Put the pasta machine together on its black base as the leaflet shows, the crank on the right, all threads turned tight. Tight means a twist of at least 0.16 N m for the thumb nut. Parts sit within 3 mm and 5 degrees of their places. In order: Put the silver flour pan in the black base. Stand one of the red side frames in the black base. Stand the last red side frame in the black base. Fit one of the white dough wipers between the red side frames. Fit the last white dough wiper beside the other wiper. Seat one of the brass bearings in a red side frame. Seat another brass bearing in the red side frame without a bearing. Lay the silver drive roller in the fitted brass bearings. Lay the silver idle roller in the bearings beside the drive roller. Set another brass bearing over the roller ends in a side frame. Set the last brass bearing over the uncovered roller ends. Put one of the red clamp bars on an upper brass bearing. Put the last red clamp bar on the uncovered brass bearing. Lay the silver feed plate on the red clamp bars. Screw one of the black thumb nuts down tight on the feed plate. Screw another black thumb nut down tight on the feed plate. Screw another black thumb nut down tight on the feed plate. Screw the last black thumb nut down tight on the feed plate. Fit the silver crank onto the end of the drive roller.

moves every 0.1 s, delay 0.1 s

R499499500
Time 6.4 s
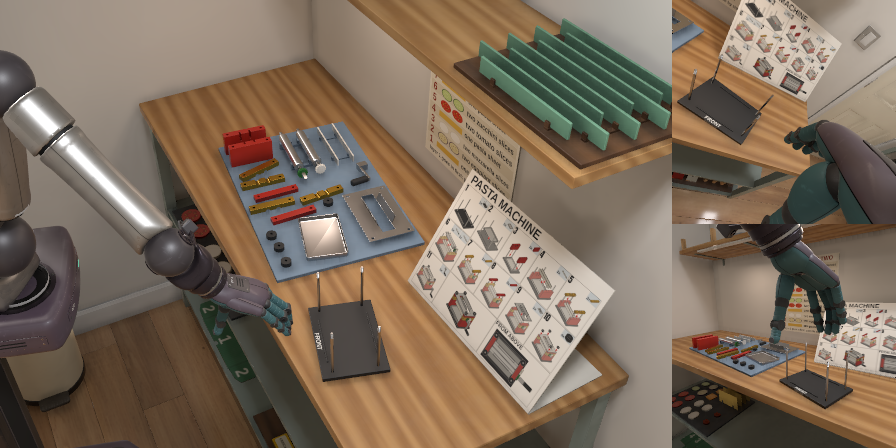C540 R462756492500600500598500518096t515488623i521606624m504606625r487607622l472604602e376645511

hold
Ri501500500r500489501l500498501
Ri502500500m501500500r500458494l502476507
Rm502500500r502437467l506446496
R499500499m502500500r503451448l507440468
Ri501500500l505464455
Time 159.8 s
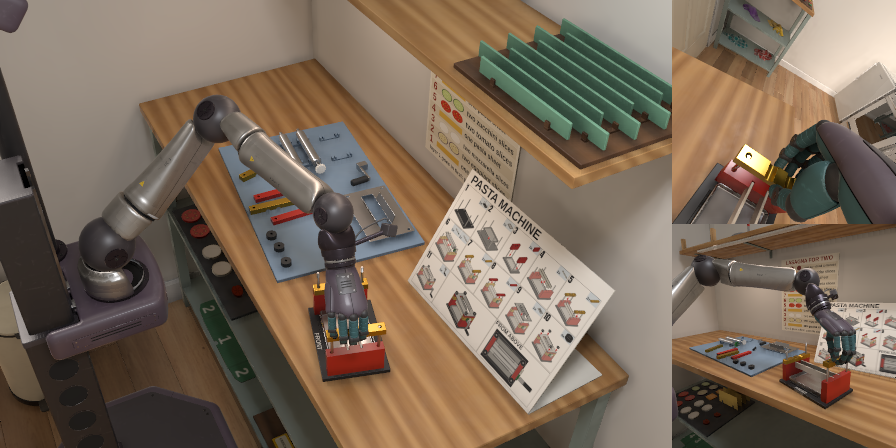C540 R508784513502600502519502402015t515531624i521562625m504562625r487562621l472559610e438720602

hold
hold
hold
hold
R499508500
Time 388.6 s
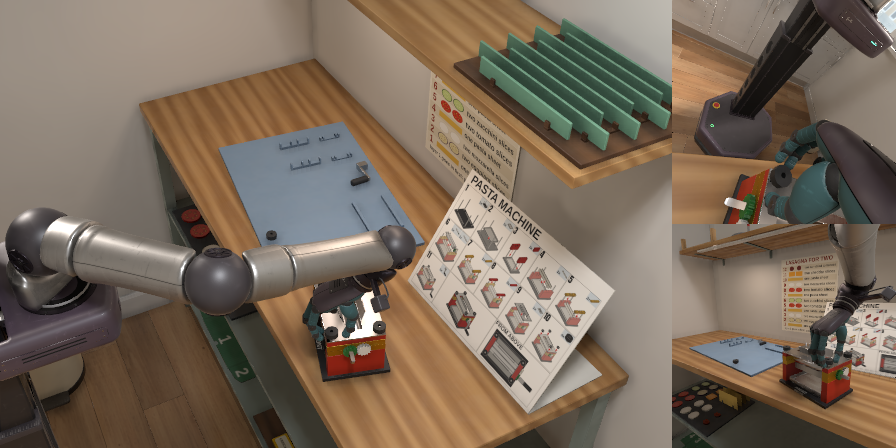C540 R497783512501600501402501482034t515522624i523572625m507571625r490541565l478540558e455703472

R499498500499433500500r500499501
R499498500499433500500
R499499500499433500500l500499501
R498499501499434500500
R498499501499434500500
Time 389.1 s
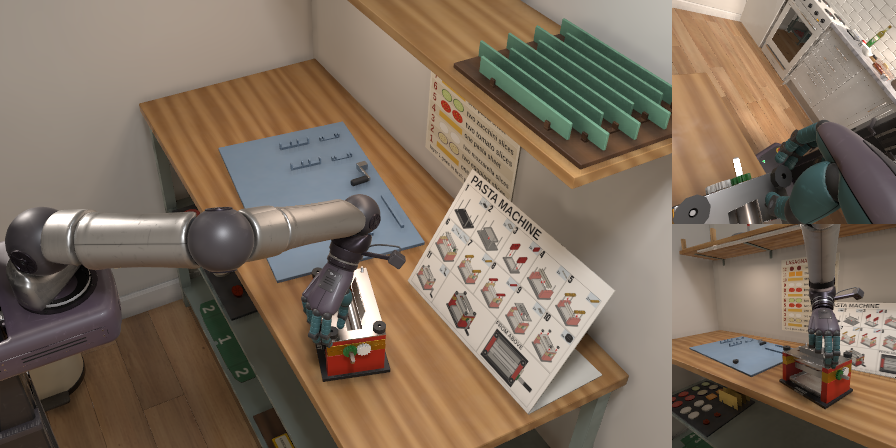C540 R497783512500600501458501409034t515522624i523572625m507571625r490540566l479539559e455691478

R498499501499434500500
R498499500500434500500e481473480
R498499500500434500500
R498499500500434500500e474477468
R497499500500434500500
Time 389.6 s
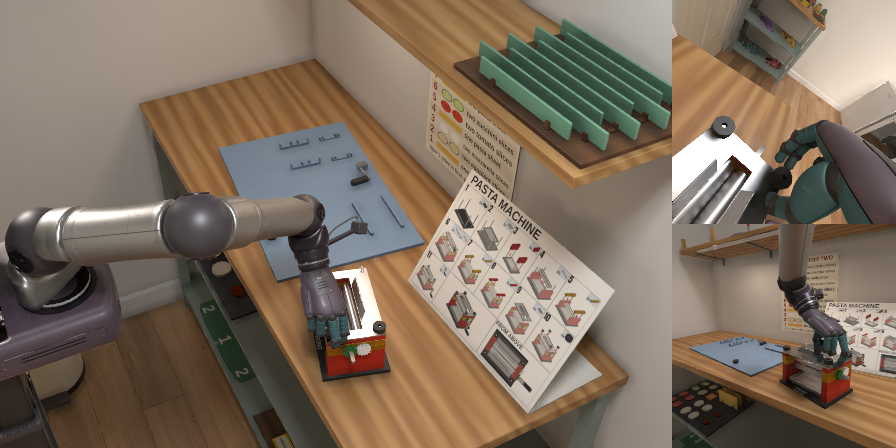C540 R497782512500600500550500413034t515522624i523572625m507571625r490540566l478539559e447680470

R497499500500434500500e467482461
R497499500500434499500
R498499500501434499500e462487460
R498499500501434499500
R498499499501435500500e469483481
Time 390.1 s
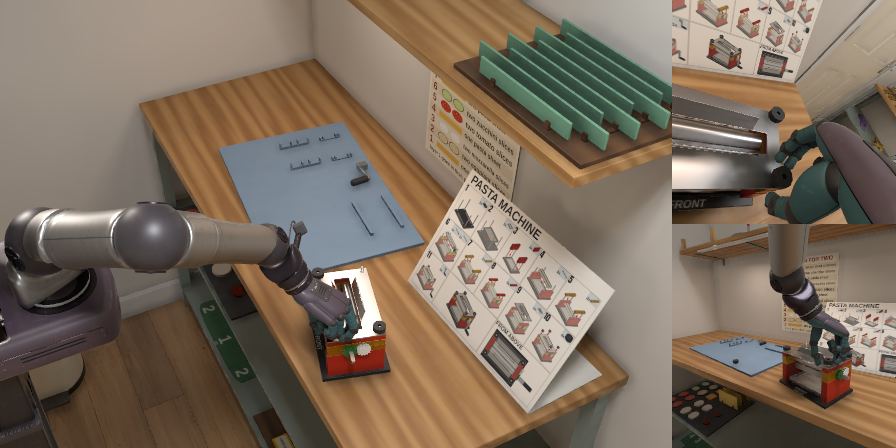C540 R496783512499600500599501490034t515522624i523572625m507571625r490540566l478539559e433673455

R498500498501440500500
R500499498501447499500
R503497499501453498500e509459560
R503496499501462498500
R501496499501476499500
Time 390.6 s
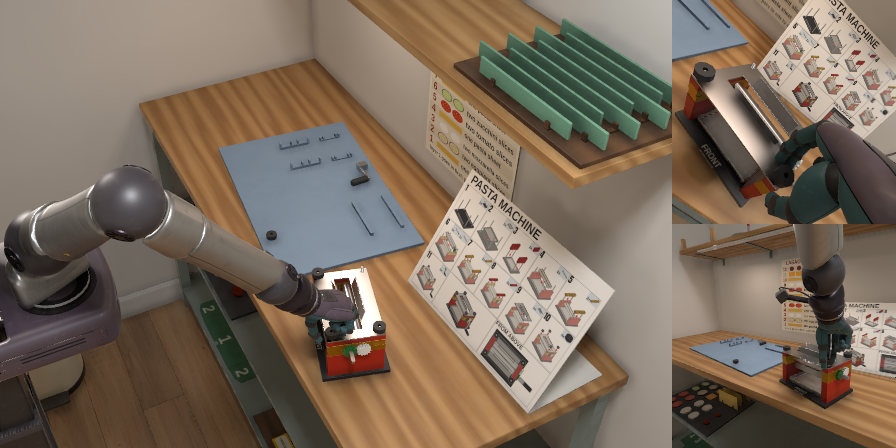C540 R496783512500600500582500557034t515522624i523572625m507571625r490540566l478539559e430662462

hold
hold
hold
hold
R500499501500502500500t500505500i500495500m500495500
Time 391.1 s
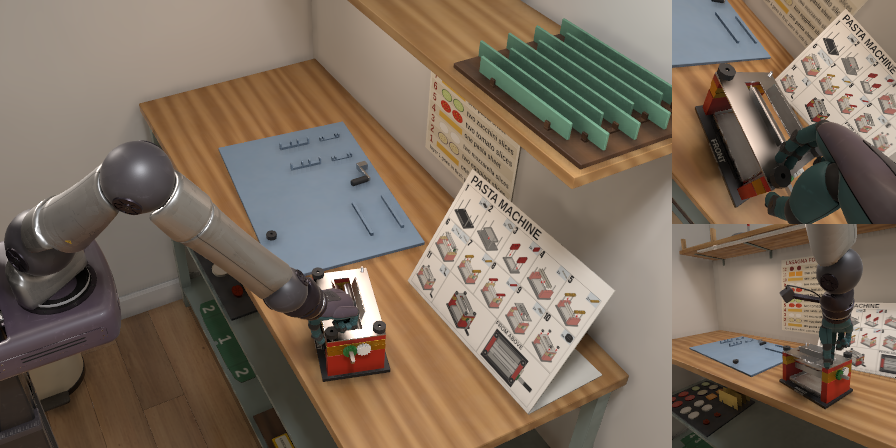C540 R496782511500600501573499569034t515522624i523572625m507571625r490540566l478539559e432658471

R500499501500504500500t500512500i500488500m500488500
R500499501500510500500i500488500
R499500501500517500500t500502499i500498499m500499499
R498501501500528501500t501507498i499500499m499498498r500501499l501501499e491520459
R498501501500538501500t502513496i499498498m499496497r500500497l501500497e492528454
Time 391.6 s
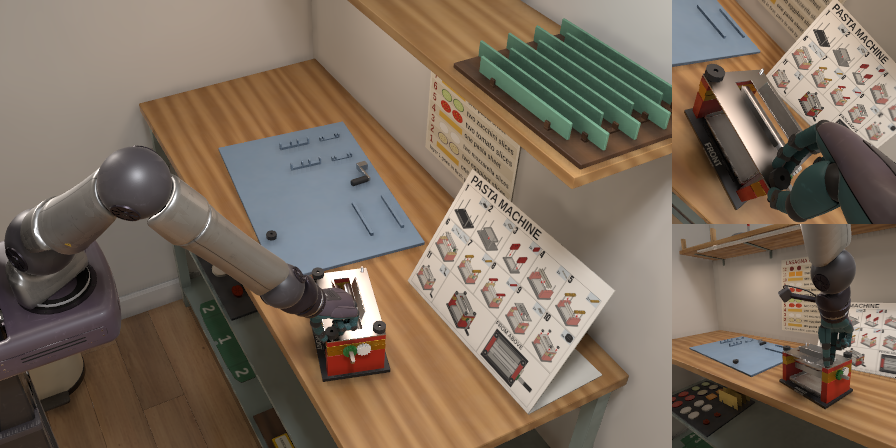C540 R497782512500600500581500559021t514527625i524563625m507564625r490540566l478539559e431659469

R499499501500546500500t503515495i499495498m499494497l501500497
R500498501500555499500t503515495i499494498m500493497r500500497l501500497
R501498501500563499500i499493498m500491497r500500497
R501498501499568499500r500500497l500500498e532517524
R501498501499570499500t502515496r500500497l500500498
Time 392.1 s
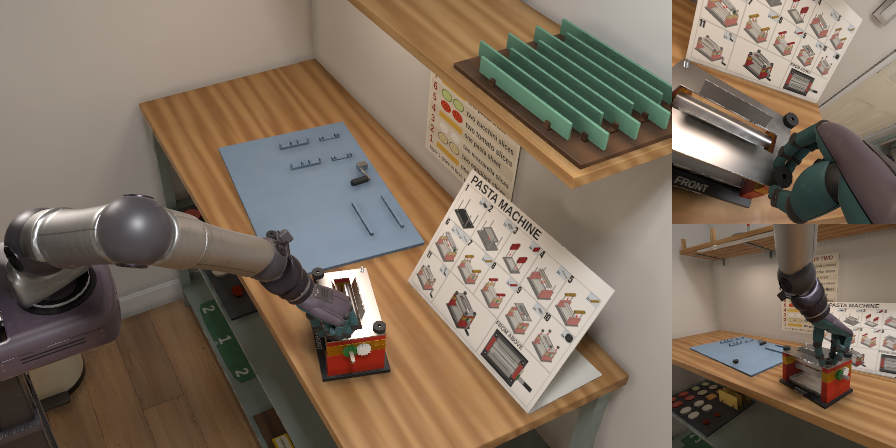C540 R497783512499600501598501481018t515530624i523562625m506563625r490540561l479539555e435671459

R500498501499571500500m500493498l500500498
R500498501499571500500i500495499r500501497l500501498e537520542
R500498501499571500500
R500498501499571500500
R500498501499570500500t503517495i499494498m499491496r499501499l500501499e526529529
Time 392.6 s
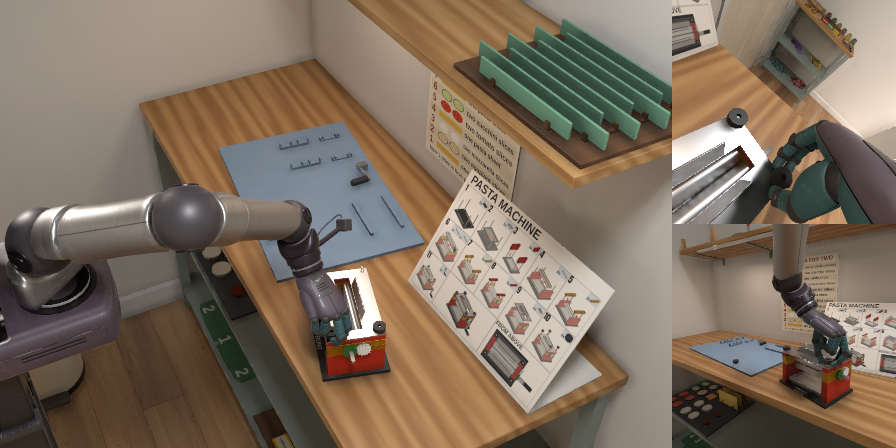C540 R497783512500600501536501407018t514530624i524562625m507564625r491541557l479540552e448679474

R500499500499570500500
R500499500500571500500
R500498500500571500500i499493498r500502499l500501499
R499498500500571500500
R499498500500570501500
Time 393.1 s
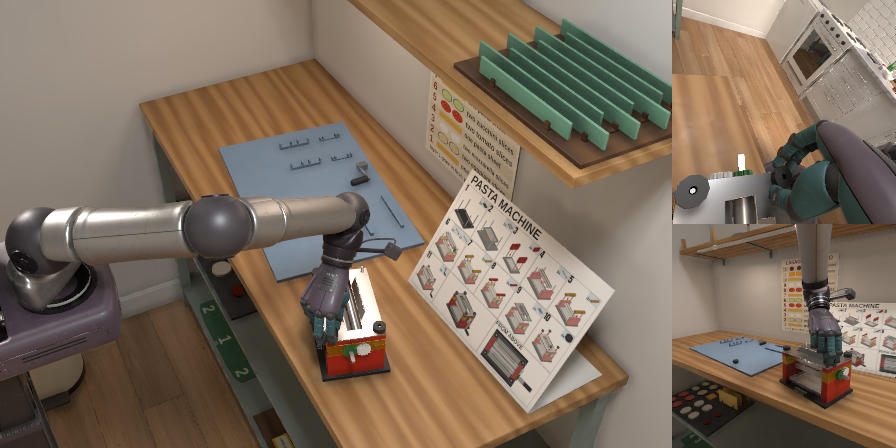C540 R497783511501600500441500420018t515531624i524563625m506564625r490543556l478542551e456691481

R499499500500570500500
R499499500501570500500t502511498i499495499m500492498
R499498500500570500500e493519469
R499498500501570500500t502511497
R499499500500570500500i498494498
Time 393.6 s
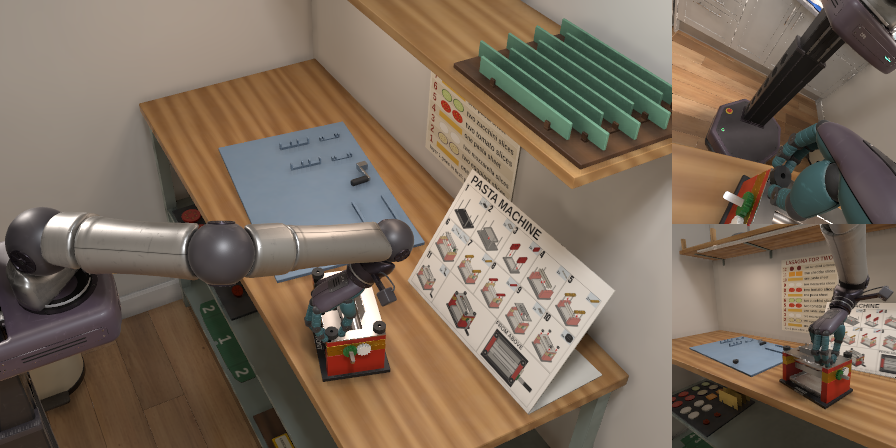C540 R497783511500600499400500497018t516530625i524563626m507564626r490543556l478542551e456697475

R499499500500570500500e472507446
R498499500500570500500t501513496i498493497m499492496e465511439
R498499500501571500500t501514495i499492497m499491496e458515435
R499498500501571499500t500513496i499493498m499493497
R499498501500571500500t500512497i499494499e451497448
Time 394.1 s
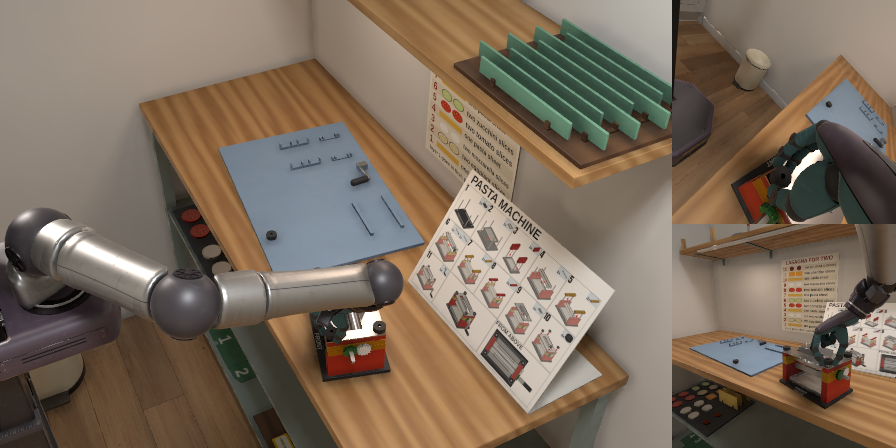C540 R497783511500600499452500588018t516530624i524563625m506563625r490543556l478542551e441702448

R499498501500570499500t500514496i499493498m500493497
R499498502501570499500t500516495i499492498m500492497
R499498502501570499500t500514496i499493498
R499499502501566499500t500512497i499495499m500494498
R499498501501546499500
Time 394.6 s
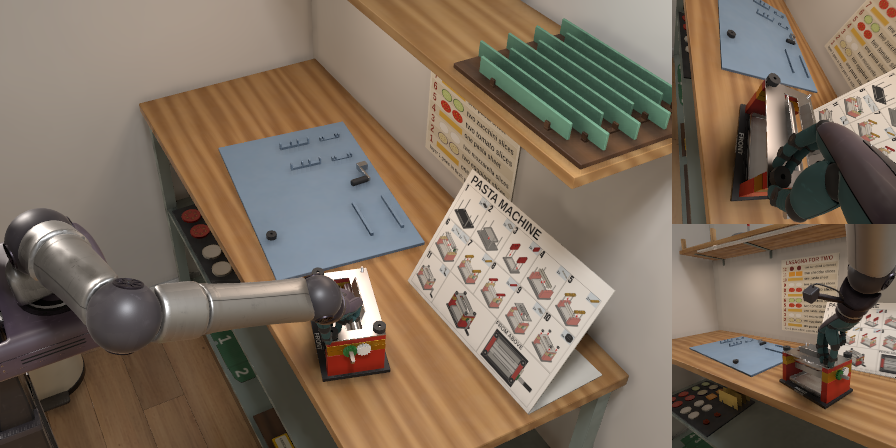C540 R496783511499600499547501588018t515530624i524562625m506563625r490543556l478542551e427685441

R499498501501525499500t501515495i499494498m500493497
Rt502517495m499492497
Rt502513497i499497499m499494498
R500498500
Rt502512497
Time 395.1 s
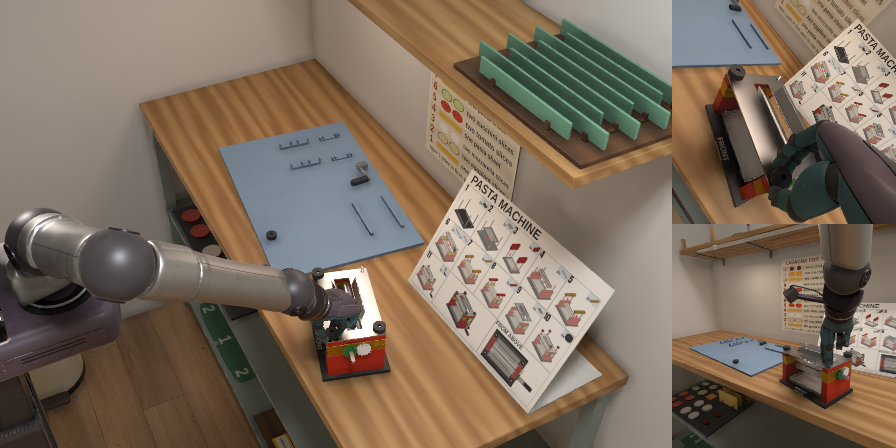C540 R496783512499600500565500576018t514530624i523562625m506563625r490543556l478542551e427676446

R500498500500499499500t501506499i500498500m500497499
R500499500500498499500t499500500i501500500m501500500
R499499500500493500500t500498500i500502500m500502500
R499499500500487500500t500496500i500504500m500505500
R499499500500472500500t500494499i500508500m500507500r500498502l500499502
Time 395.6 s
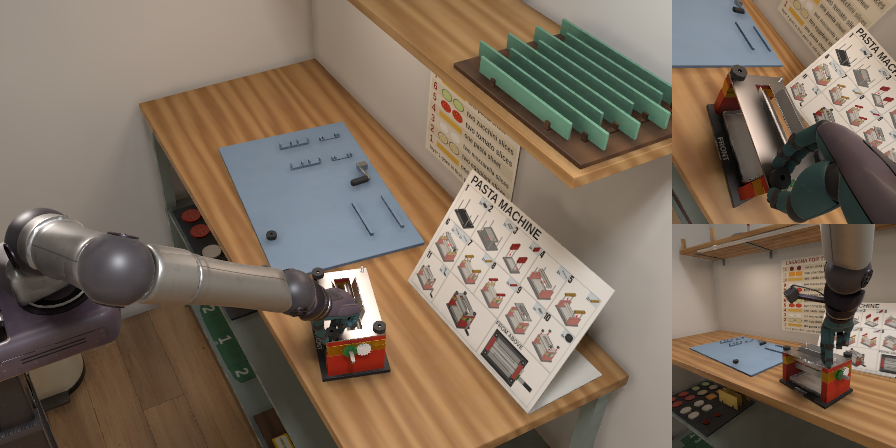C540 R497782512500600500560500580024t515526625i524564625m506566626r490543556l478542551e426679444

R499500500500455500500r500499504l500499503
R499500499500441500500t500498500r500497504l501498506
R499499498500435500500r500499505l500499504
R497500500500432500500r500500504l500500503
R497500503500431500500t501500500m501504501r500500504l500500502
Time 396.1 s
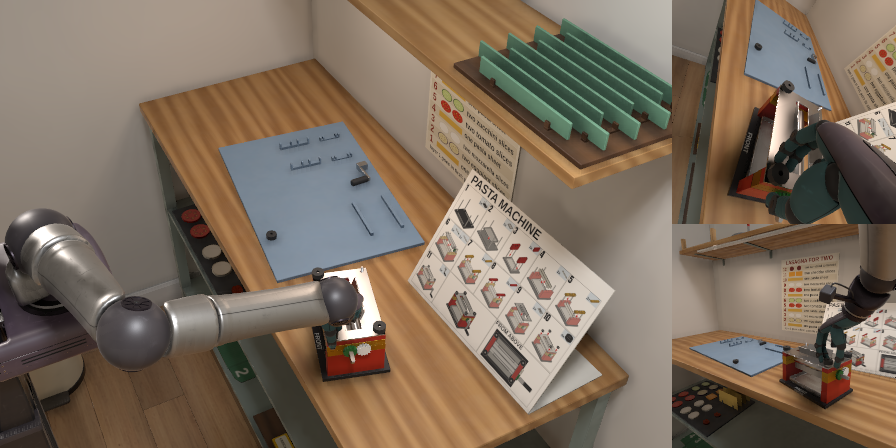C540 R497782511500600500489500599033t514522625i524571625m506569625r490540562l478540557e433703439

R499500502500430500500m500503500r500500502
R499499501499430501500m500501500r500500502
R499499501499431501500l501500501
R499498501499431500500
R499499501499431500500r500500501
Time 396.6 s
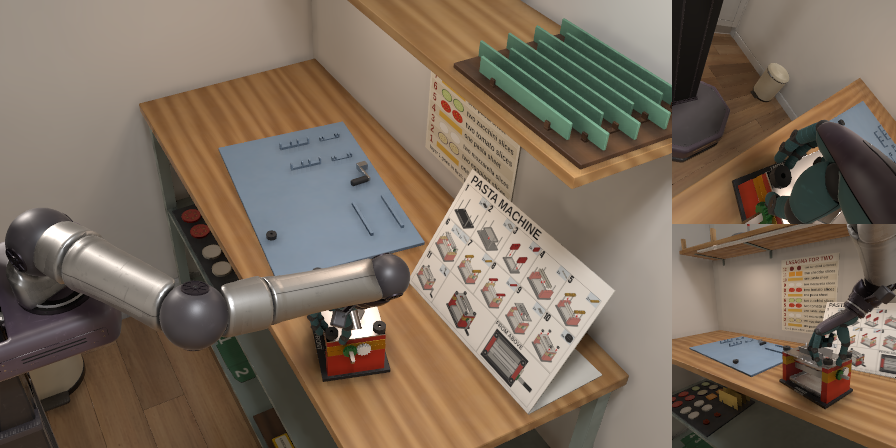C540 R497783511501600501411500546034t515522625i524571625m506572626r490541565l479540559e450709458

R499499502499431500500l500499501e524483550
R500499502498431500500e519468551
R500498502498431500500e512457548
R499498501498431500500
R499498501499431500500
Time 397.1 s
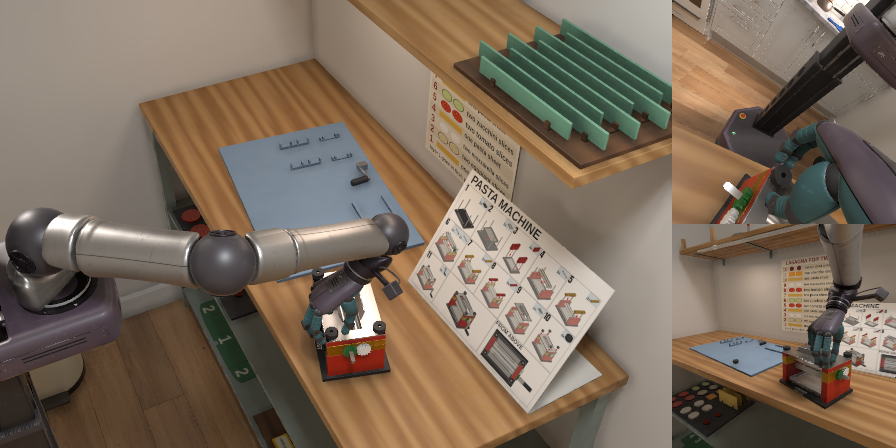C540 R497783512501600500413501451034t515522625i524571625m506572626r490540566l479539560e456698477

R499498500499432500500
R499498501500432500500
R498499501499432500500
R498499501500432500500
R498499500500432500500
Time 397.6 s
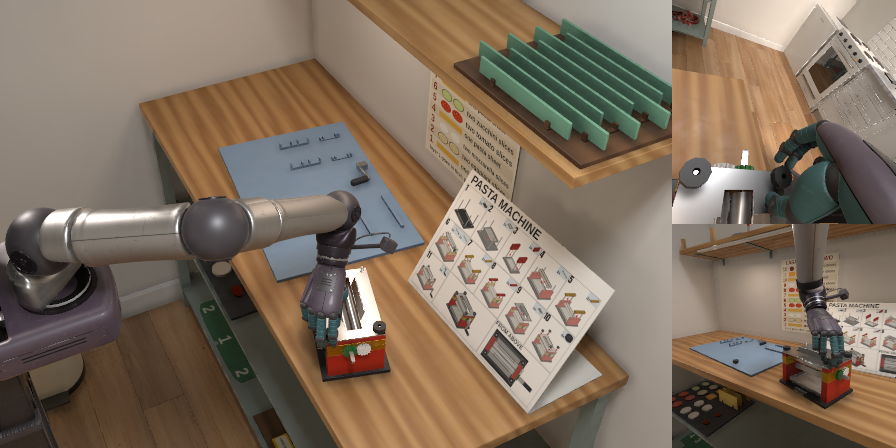C540 R497783512500600500482500402034t515522625i524571625m506572626r490540566l479539560e454688479

R498499500500432500500e478473475
R498499500500432499500
R497499500500432499500
R497499500500432499500e466480462
R497499500500431500500
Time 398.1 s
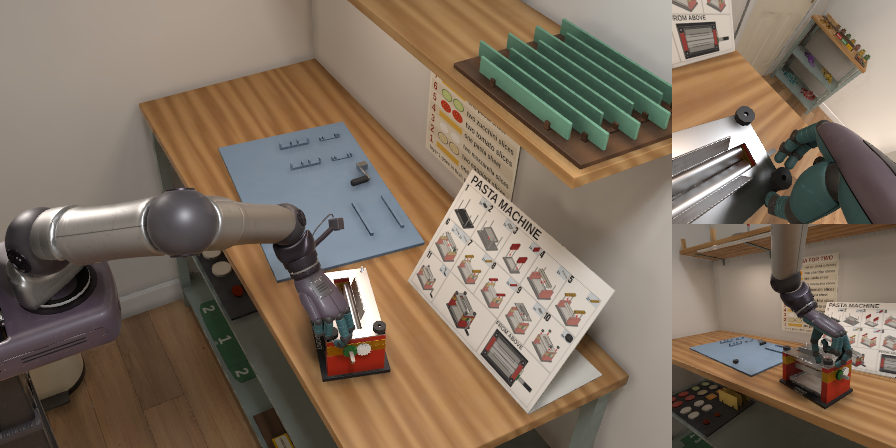C540 R497783512500600501571500430034t515522625i524571625m506572626r490540566l479539560e445677469

R498499500500431500500e462488459
R498499499500432499500
R498499499500435499500
R498500498501440499500
R500499499501444499500
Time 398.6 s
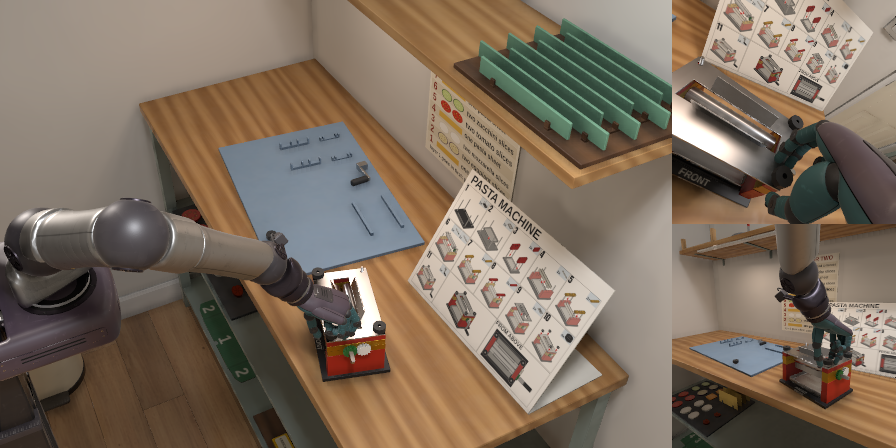C540 R496783512499600499596501528034t515522625i524571625m506572626r490540566l479539560e429668456

R503497499501444499500e510467554
R503496499501443499500
R500496499501456500500
R497498498501474501500
Ri500501500
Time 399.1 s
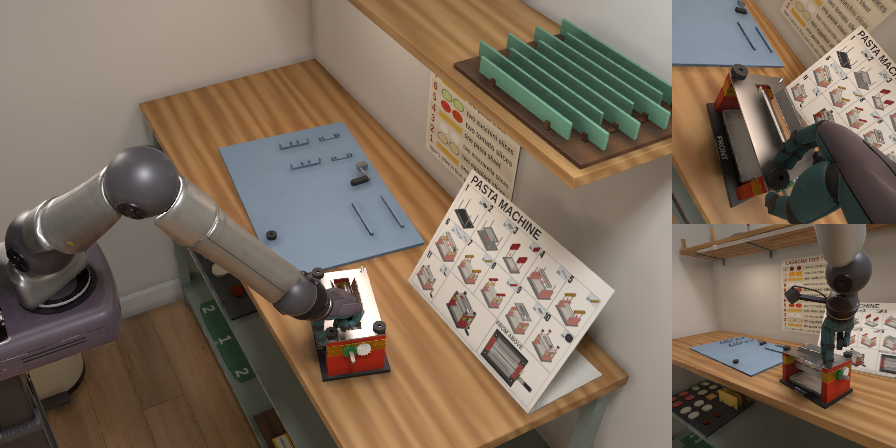C540 R497782511501600500557499582034t515522625i524571625m506572626r490540566l479539560e433660471

hold
hold
hold
R499499501500502500500t500510500i500490500m500490500
R499499501499504500500t500512500i500488500m500487500
R499499501499509500500t500504500i500496500m500497500
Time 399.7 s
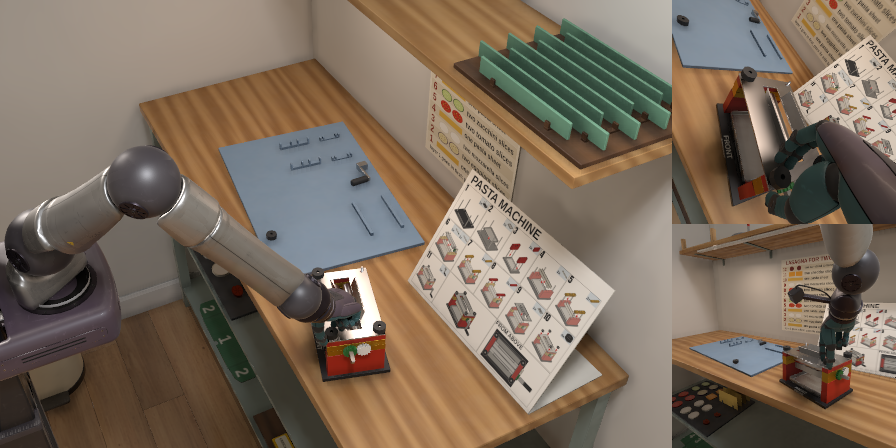C540 R496783511500600501556499583024t515527625i524566626m506566626r490540566l479539560e434660471

R500499501500517500500t500506498i499500499m500499498r500500499l500500499
R500500501500531500500t501513496i499497498m499496497r500500497l501500497
R499501501500545500500t502517495i499494498m499493497
R498500501500556500500t502517495r500500497l501501497e489520458
R499499501500563500500t502518494i499495498m500494498r500500497
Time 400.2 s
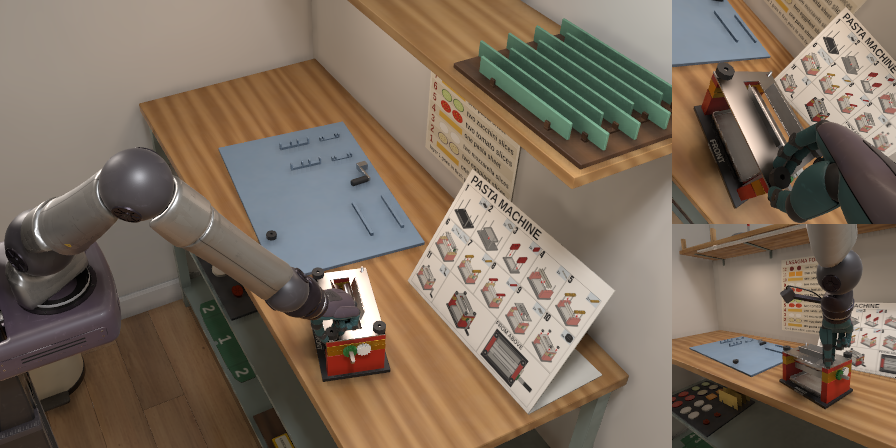C540 R497783512500600500582500557018t514529624i523562624m506562624r490540563l479539557e430662463

R500498501500567500500t503517495i499494499r500500497l500500498e512524487
R500498501500569499500m500492497r500500497l500500498
R500499501500569499500r500500497l500500498
R500499501499569499500i499494498l500501498e536516537
R500499501499569500500m500493498r500501498l500501498
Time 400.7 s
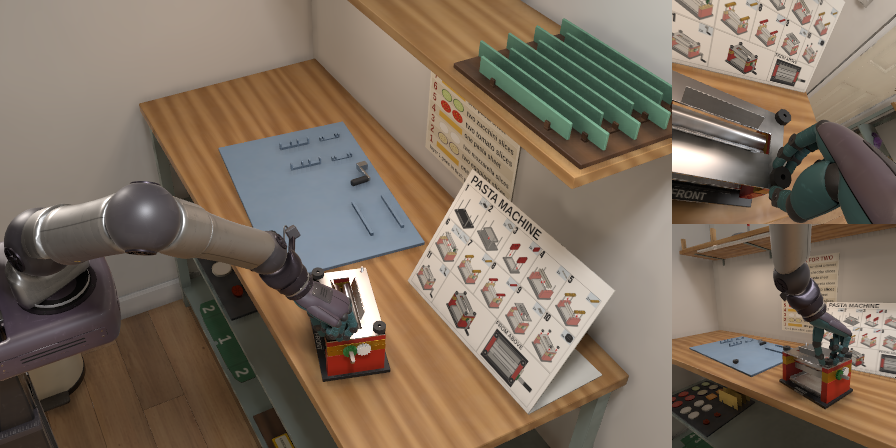C540 R497783512500600501597501476018t514530624i523562625m506563625r490540559l479540554e435668463

R500499501499569500500
R500499501499569500500e532526536
R500499501499569500500t504517495r499501499l500501499
R500499501500569500500
R500499501500569500500
